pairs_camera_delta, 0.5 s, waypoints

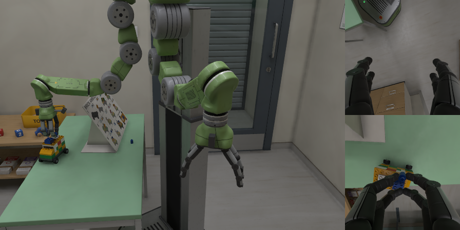R -591 93 1397, 1 92 39, 7 39 -92, 11, tips 19 -13 146, 18 13 147, -18 7 143, -18 -6 144. L 104 155 755, 0 92 39, 96 11 -26, 126, tips 18 74 147, 18 -74 147, -18 -74 147, -18 74 147. Base. Camera 1507, 0 -92 -40

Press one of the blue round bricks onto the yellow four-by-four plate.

R: position x=-36 y=-26 z=+65 rotation rx=+0.5 ry=+37.6 rz=+16.2 grip=-11 thumb thumb_x=+0 thumb_y=+8 thumb_z=-4 index index_x=+0 index_y=-14 index_z=-5 middle middle_x=+0 middle_y=-6 middle_z=-3 ring ring_x=+0 ring_y=+5 ring_z=-3 | base forward=+1 left=+0 turn_left=+0.0
